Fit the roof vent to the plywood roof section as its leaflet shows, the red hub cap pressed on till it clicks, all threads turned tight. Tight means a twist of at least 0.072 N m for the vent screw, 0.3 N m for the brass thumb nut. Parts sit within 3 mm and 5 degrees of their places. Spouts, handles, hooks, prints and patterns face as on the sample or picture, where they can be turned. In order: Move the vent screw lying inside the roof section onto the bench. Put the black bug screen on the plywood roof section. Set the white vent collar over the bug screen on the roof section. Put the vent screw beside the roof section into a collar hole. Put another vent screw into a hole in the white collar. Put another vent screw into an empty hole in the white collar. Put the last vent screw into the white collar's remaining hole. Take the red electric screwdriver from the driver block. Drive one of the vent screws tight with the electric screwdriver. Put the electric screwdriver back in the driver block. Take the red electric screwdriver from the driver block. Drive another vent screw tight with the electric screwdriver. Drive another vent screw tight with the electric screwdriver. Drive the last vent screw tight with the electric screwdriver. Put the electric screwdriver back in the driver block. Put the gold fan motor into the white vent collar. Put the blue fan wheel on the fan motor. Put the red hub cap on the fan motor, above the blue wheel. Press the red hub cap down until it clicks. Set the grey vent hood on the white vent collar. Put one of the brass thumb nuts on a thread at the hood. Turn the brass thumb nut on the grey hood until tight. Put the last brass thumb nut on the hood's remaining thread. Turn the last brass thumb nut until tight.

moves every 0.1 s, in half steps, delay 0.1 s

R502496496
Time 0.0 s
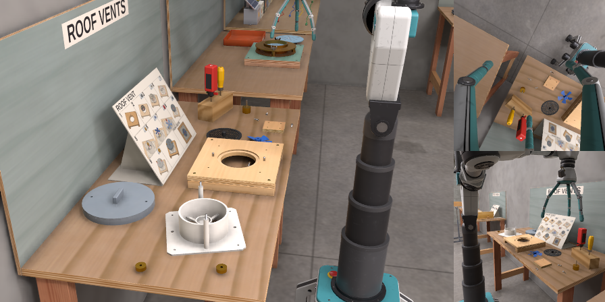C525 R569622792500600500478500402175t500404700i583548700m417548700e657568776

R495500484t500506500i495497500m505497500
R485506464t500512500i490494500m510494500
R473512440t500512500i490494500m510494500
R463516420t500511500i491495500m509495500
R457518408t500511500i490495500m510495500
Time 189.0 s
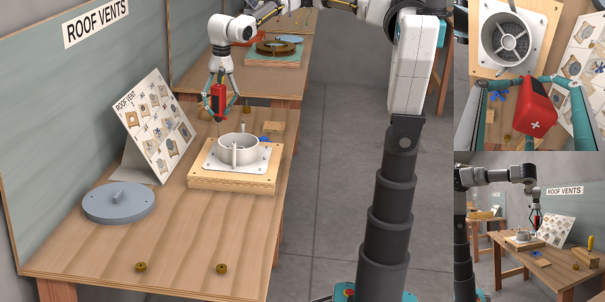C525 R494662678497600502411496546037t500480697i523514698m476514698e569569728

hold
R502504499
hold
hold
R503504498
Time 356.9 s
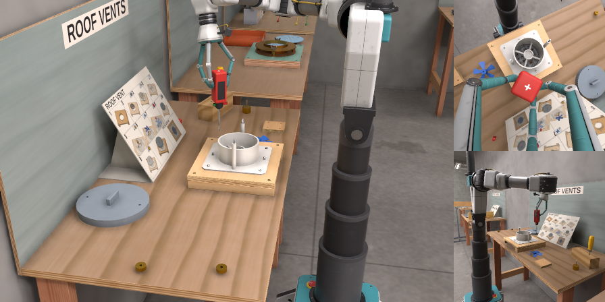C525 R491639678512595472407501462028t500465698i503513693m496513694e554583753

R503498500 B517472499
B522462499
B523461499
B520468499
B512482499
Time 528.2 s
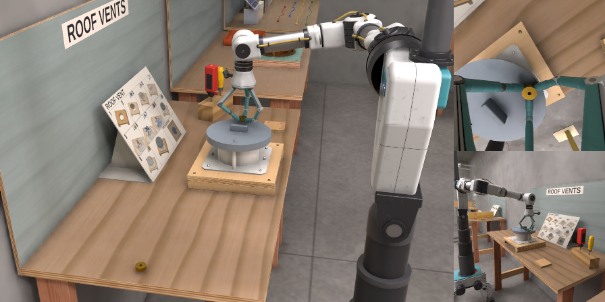C525 R514675675500600499596500529022t500483666i515508666m485508666e600585643

R502494496501380502500i501500500m500501500
R502496496500364503500t500498499i501500499m499501499
R502496496500360503500t500498499i502500499m499501499
R500498497500356500500t500497499i502500499m498502499
R500498497500356500500t500499500i502501499
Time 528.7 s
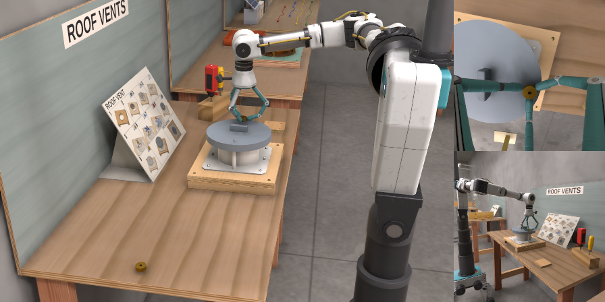C525 R514674675500600499533501594028t500479666i518510667m483510666e600584643

R500496497500356500500
R503496498500356503500t500500501i501501501m499501501
R503496498500356503500t500499501m499501501
R503496498501356502500t500498501
R500496497500356500500m499500501e494498499
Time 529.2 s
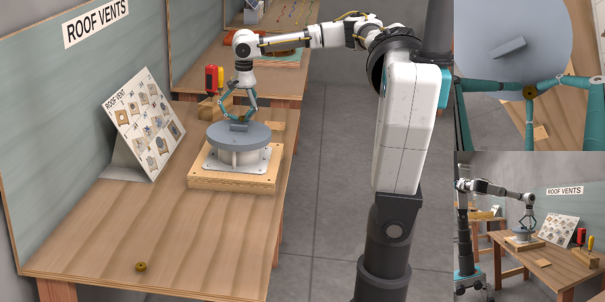C525 R514674675500600499446501584032t500478666i520511667m481512667e600584643

R500498497500356500500t500499501
R500496497500356500500
R502498496500358500500
R502496496500358503500
R502496496500356503500
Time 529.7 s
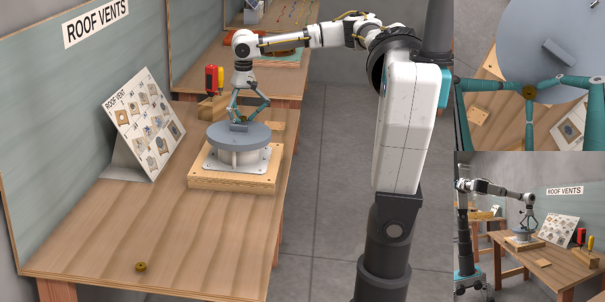C525 R514674675500600499400500491033t500477668i520511667m480512668e599584643

R502496499500356503500
R502496499501356502500
R500498497500356500500
R502498496500356500500
R502498496500356500500
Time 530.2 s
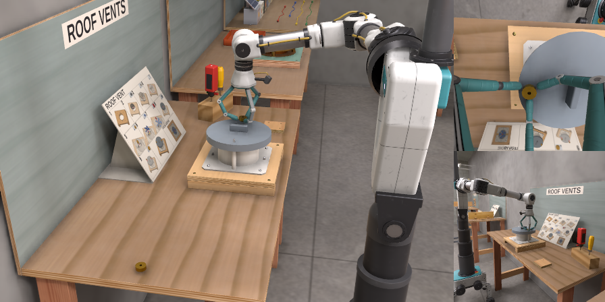C525 R514674675500600499454499411033t500477668i520511667m480512668e599584643

R503496498501356502500e494494502
R502496496501356502500
R500494497500358503500
R502496496500358503500
R503498498500356503500
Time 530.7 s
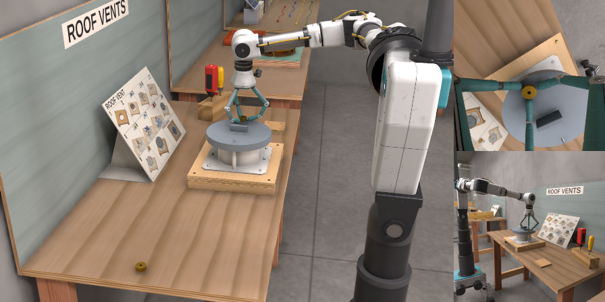C525 R514674675500600499541499409033t500477668i520511667m480512668e599584643

R503498498501364502500
R502496496500400500500
R500496497500444500500
hold
hold
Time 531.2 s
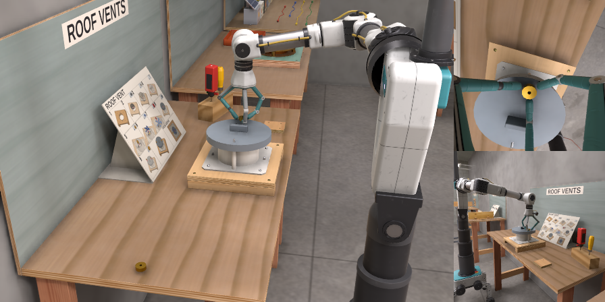C525 R514674675500600499591499459033t500477668i520511667m480512668e599584643

hold
hold
Rt500505500i496498500m504497500
hold
Rt500505500i496498500m505497500
Rt500506497i494496497m507497497
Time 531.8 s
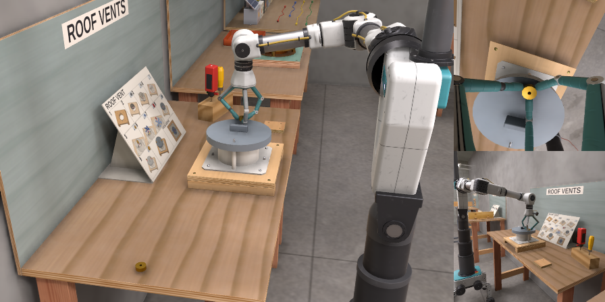C525 R514674675500600499592499460024t500481668i516509667m484509668e599584643

R502498496t500516489i481489488m519490487
Rt500524482i472484479m528484478
R502496496500524500500t500520487i477486484m523487484
R502494496500566500500t500517490i479487487m521488487
R502494496502606499500t500515491i481488488m519488488
R503494498502628499500t500515492i481489489m518488489
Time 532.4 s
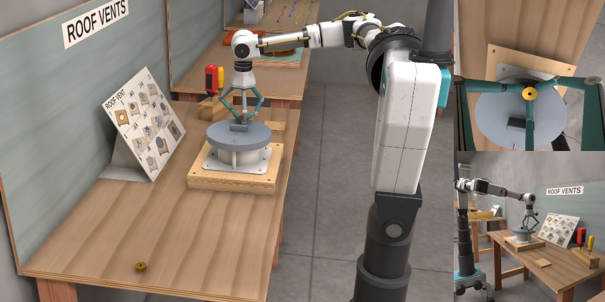C525 R514675675500600499582499443020t500484665i515508665m486509666e599584643

R502494496502638499500t500514492i481490489
R502494496502642499500
R502494496502644499500m518489489
R502494496502644499500i482490489
R502494496502644499500t500514492
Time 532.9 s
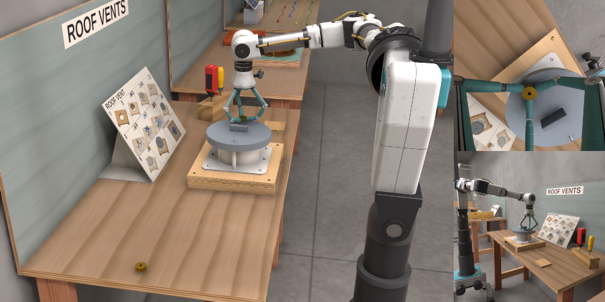C525 R514675675500600499501499400020t500483665i515509666m486508666e599585643

R502494496500644500500e494494502
R502494496500644500500
R502494496502644499500
R502494496502644499500
R502494496502644499500
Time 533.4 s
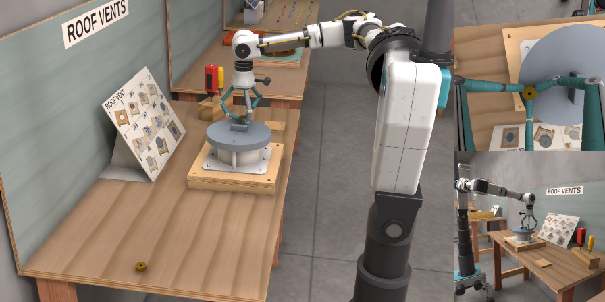C525 R514675675500600499422499438021t500483665i515508666m486508666e599584643

R502494496500644500500
R502494496500644500500
R502494496500644500500
R502494496500644497500
R502494496500644497500
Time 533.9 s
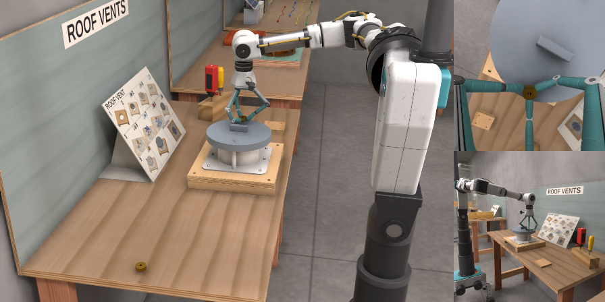C525 R514675675500600499405500532021t500483665i515509666m486508666e600584643

R502494496500642497500
R502494496500644500500
R502494496500644500500
R502494496502644499500
R502494496502644499500
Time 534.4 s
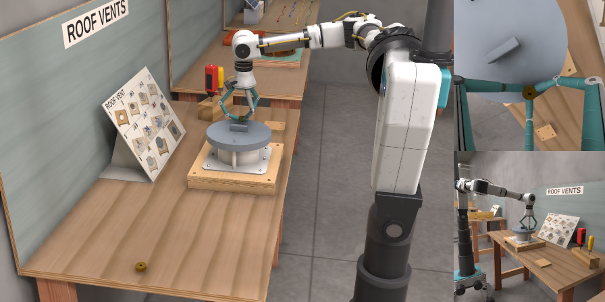C525 R514675675500600499485501599021t500483665i515509666m486508666e600585643

R502494496502644499500e491500502
R502494496500644500500
R502494496500644500500
R502494496500644500500
R502494496502620499500
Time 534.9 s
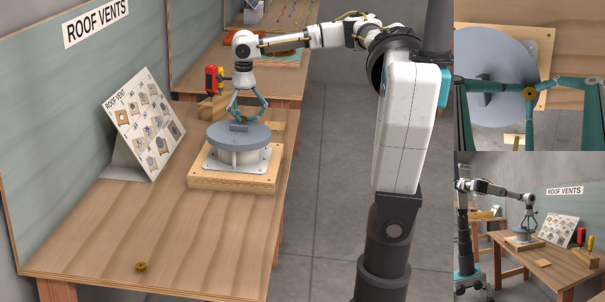C525 R514675675500600499569501573021t500483665i515508666m486508666e600584643

R502494496502576499500t500514493i481490489m517488490
R502492496500538500500
hold
R502494496500504500500
Rt500513493i483491490m516490490
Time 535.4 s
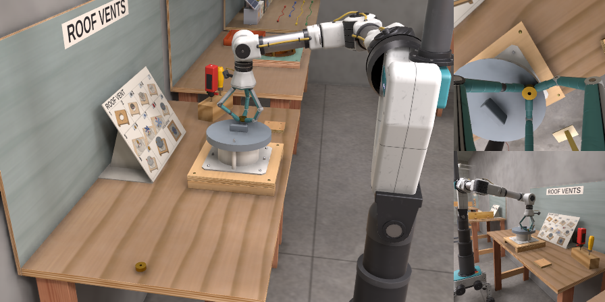C525 R514675675500600499596500528021t500483666i515509666m485508666e600584643

R502494496500492500500t500510495i487493493m513492493
R502494496501456502500t500503498i495497498m505497498
R502494496501412502500t500499500i500500501m500500501
R502494496501380502500t500499500i501500500m500501500
R502496496500364500500t500499499i501500499m499501499
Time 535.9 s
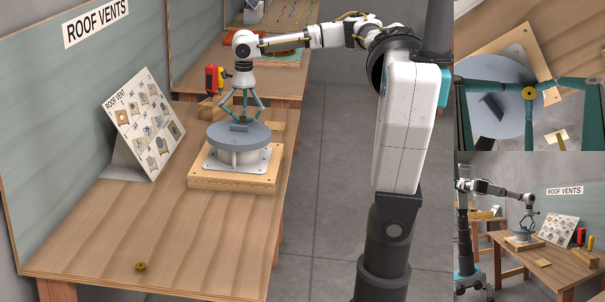C525 R514674675500600499585500553024t500481666i516510667m484508667e600584643

R500496497500358500500t500498500i501500499m499501499e493498500
R500498497500356500500t500497500i502500499m498502499
R500496497500356503500t500498500
R503496498498358501500
R503496498498358501500m499500500
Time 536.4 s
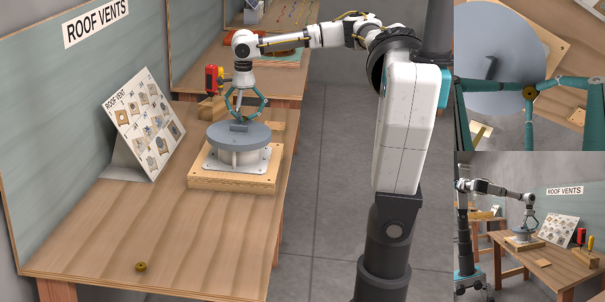C525 R514674675500600499513501599030t500478666i518510666m482510666e599584643

R503498498500356500500t500499501i501501501m499501501
R502498496501356502500m499501501
R502498496501356502500t500499501i501501501m499501501
R500496497500356503500
R500496497498356501500
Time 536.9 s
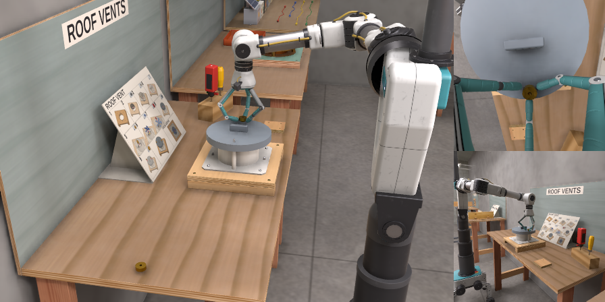C525 R514675675500600499424501565032t500477667i519511667m480511667e600584643

R500496497500356500500
R502498496500356500500e493498500
R503496498501358502500
R503496498500358503500
R503496498500356503500
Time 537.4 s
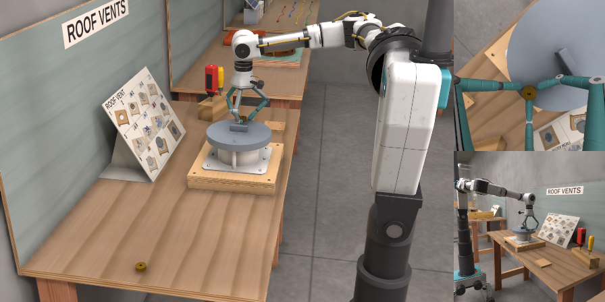C525 R514674675500600499408500461033t500477667i520511667m480511667e600584643

R500496497500356500500
R500496497501356502500
R500498497501356502500
R502498496501356502500
R502496496501356502500
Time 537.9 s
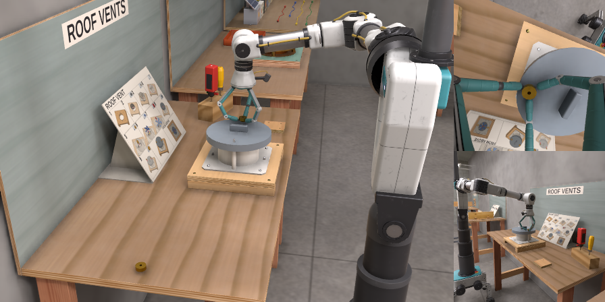C525 R514674675500600499483499401033t500477667i520511667m480511667e600584643

R502496496500358500500
R500496497500358500500
R500498497500356500500e493496500
R503496498500364503500
R503496498500400503500
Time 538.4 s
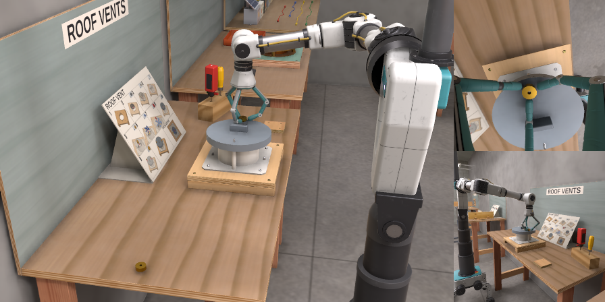C525 R514675675501600499566499425033t500477667i520511667m480511667e599584643

hold
R502498496500476500500
R500496497
hold
hold
